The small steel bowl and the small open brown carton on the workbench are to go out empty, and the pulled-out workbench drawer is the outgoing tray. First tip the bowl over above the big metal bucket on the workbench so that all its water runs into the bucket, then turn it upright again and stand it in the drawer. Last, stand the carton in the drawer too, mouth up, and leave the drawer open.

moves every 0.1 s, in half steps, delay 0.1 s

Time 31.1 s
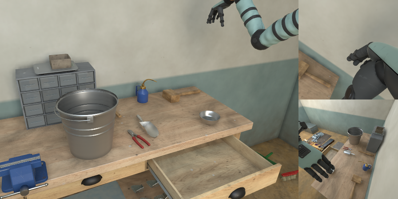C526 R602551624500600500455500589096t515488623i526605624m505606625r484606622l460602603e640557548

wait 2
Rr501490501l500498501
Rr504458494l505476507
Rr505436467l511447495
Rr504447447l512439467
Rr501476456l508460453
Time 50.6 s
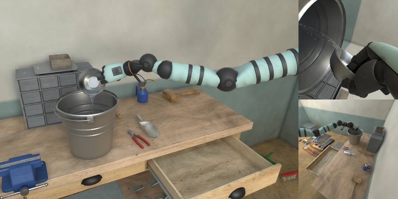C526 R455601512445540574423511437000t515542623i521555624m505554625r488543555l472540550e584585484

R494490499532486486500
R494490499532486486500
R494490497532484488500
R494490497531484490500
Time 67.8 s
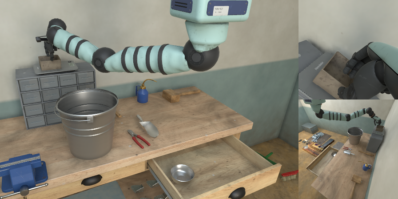C526 R378593559486597522447474581027t515526624i522568625m505568625r489540566l473537559e463571483

R500540502
R500530502
R500514502
R500506500
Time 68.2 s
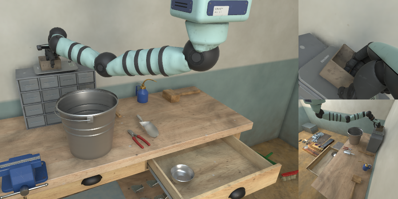C526 R378601559486597522447474581027t515526624i522568625m505568625r489540566l473537559e464575483

hold
hold
Rt500501500i500499500m500498500
Rt500505500i500496500m500495500
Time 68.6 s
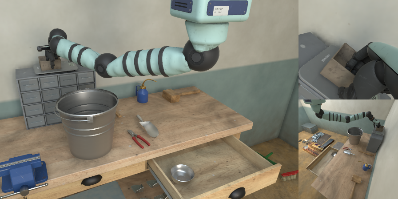C526 R378601560486597522447474581027t515526624i522568625m505568625r489540566l473537559e464576483

Rm500495500
Rt499504500i500496500m500495500
Rt500504500i500496500m500495500
Rt500504500i500496500m500495500
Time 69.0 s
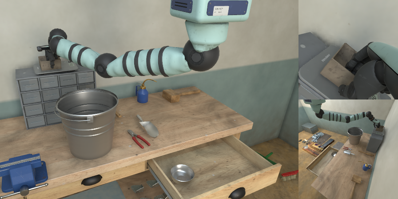C526 R378601559486597522447474581017t515531624i522564625m505562626r489540566l473537559e464576483

Rt500504500i500496500m500494500
Rt500504500i500496500m500494500
Rt500504500i500496500m500494500
Rt500504500i500495500m500494500
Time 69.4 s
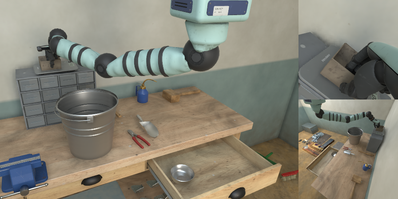C526 R378601559486597522447474581007t515536624i522559625m505555626r489540566l473537559e464576483

Rt500504500i500495500
Ri500495500m500499499
Rt500501500m500498499
Rt502517494i499493497m500490495r500500499l500500499
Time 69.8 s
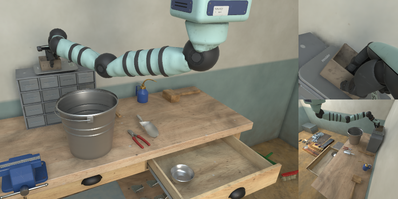C526 R378601560486597522447474581001t515538625i521554626m505553626r489540566l473537559e464576483

Rt504532484i499485492m500483490r500500497l500500497
Rt506542474i498480489m500478486
R500498500t506540475r500500497
R500486500t506539476i498479489r500500497l500500498
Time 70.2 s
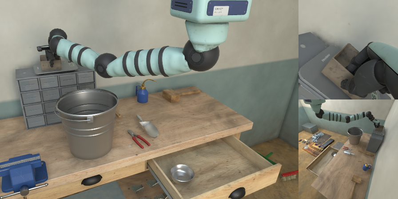C526 R378601559486597522447474581000t515541624i521554625m505551625r489540563l473537557e464576483

R500472500i498478489l500500498
R506454499r500500497l500500498
R517444496r500501497l500500498
R525450493
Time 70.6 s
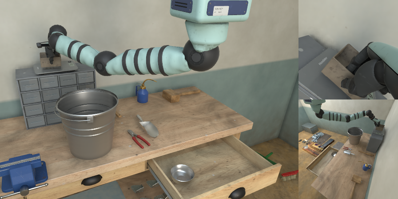C526 R378596559486597522447474581000t515541624i521554625m505551625r489540560l473537555e464573483

R529466491r500501498l500501498
R521482494
Rr500501498l500501498
hold
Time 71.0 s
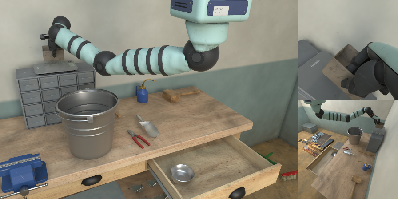C526 R384588558486596522447474581000t515541624i521554625m505551625r488541557l473538552e463573483

hold
R511500509r500501499l500501499
R522498517498500498500
R533496524498502498500
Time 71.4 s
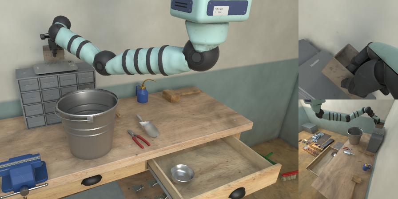C526 R385588559486597522447474581000t515541624i521554625m505551625r488543556l472539551e464573484

R543494531498502498500
R563498544496502498500
R582498552
R592500556498502500500
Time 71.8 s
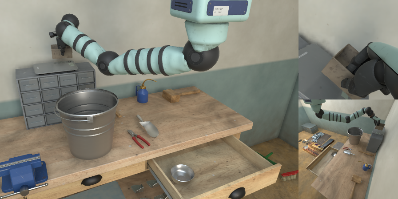C526 R397587568488597520448477582000t515541624i521554625m505551625r488543555l472540551e469577491

R594506552498504500500
R595508550
R597514546498502500500
R597518544500504500500
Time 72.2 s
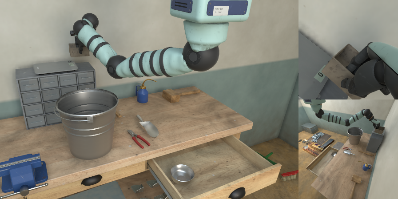C526 R415588578488597520450477583000t515541624i521554625m505551625r488543555l472540551e475582497

R598522540502506502500
R599528532502506502500
R599534528502506500500
R598536524502508500500
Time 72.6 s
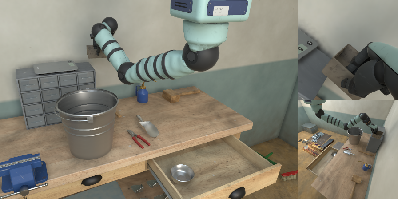C526 R439593588487597521453475585000t515541624i521554625m505551625r488543555l472540551e488594504

R598540520502510500500
R599544514502510500500
R598546508502510500500
R596548504502512500500
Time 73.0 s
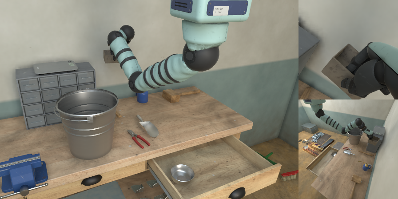C526 R461603593488596524460473588000t515541624i521554625m505551625r488543555l472540551e501606505

R595550497502514498500
R594552491502514498500t505538477i498477488l500501500
R592554487502516498500
R591556483500516498500
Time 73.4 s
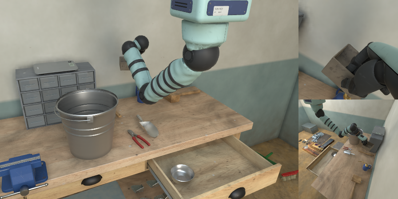C526 R483614592491596527469472591000t515541624i521554625m505551625r488543555l472540551e512618500

R587554478500516500500
R588554472500518500500
R587556466498520498500
R583556462498520498500
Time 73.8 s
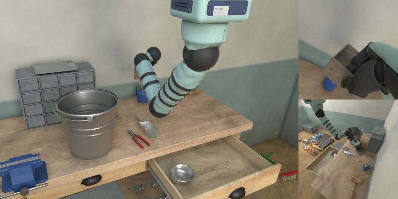C526 R503626587495596528481472594000t515541624i521554625m505551625r488543555l472540551e523628491

R582558458498520500500
R580558453496520500500
R576556453496522500500
R577556451496524500500
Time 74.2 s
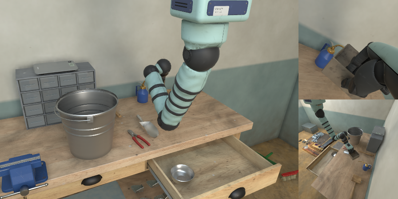C526 R521638578499597526496474596000t515541624i521554625m505551625r488543555l472540551e532637478

R577556447496524500500
R579552449496526500500
R581548449496526500500
R584542452496528500500
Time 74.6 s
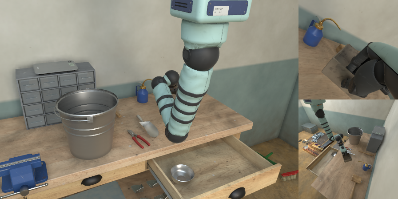C526 R539650567504597523515477596000t515541624i521554625m505551625r488543555l472540551e540642464

R588538454498528500500
R594528459500526500500
R599520462500526498500
R601510466502526498500
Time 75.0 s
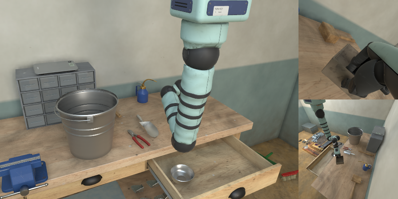C526 R560657557508598520534478592000t515541624i521554625m505551625r488543555l472540551e545644454

R601504466502524500500
R601502462502524500500
R599500462502522498500
R596502455502522498500
